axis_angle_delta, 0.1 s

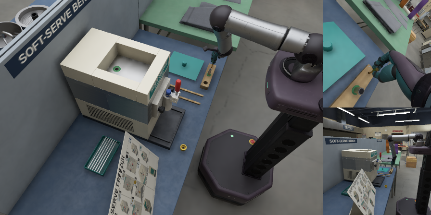R 381 -350 86, 1 1 -100, 19 -98 -1, 5, tips 14 36 124, 24 56 126, 6 57 125, -10 42 57, -22 41 51. Base. Camera 405 802 1188, 14 -53 -83, -95 -31 4

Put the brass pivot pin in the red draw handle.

position: 1.1 0.4 5.1; rotation: 0.81 0.44 -0.39 4.0; gripper: 0.0; thumb: 0.2 1.4 -0.5; index: -0.2 -0.8 -0.3; middle: 0.0 -0.5 -0.2; ring: 0.0 0.1 -0.1; little: 0.0 0.0 0.0
